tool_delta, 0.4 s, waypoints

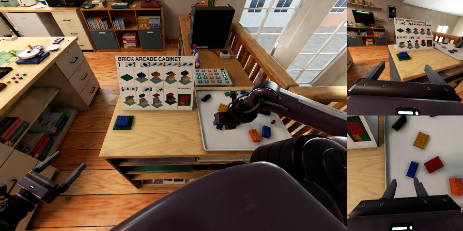R 228 521 374, -2 91 42, 100 0 3, 47. L -379 481 174, 36 19 91, 93 0 -37, 110. Base. Head -31 51. Camera 611, 0 78 63, 100 0 0

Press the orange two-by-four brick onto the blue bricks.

R472649491500496498500 L500499500 B500500500 E500500
